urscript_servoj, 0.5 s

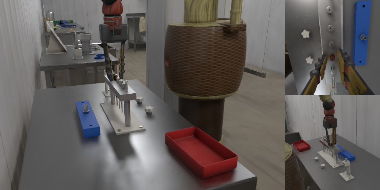R joints -27 21 40 90 0 29 117, 509 249 152, 0 0 -100, 100 2 0, 28. Torso joints 383. Camera 689 1180 389, -28 -91 -32, -96 30 -2
servoj([-0.4795, 0.3659, 0.7035, 1.5642, -0.0035, 0.5049, 2.0356])
rq_move(202)
set_torso([0.383])

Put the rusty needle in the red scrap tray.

servoj([-0.4801, 0.3693, 0.7090, 1.5642, -0.0035, 0.4918, 2.0362])
rq_move(255)
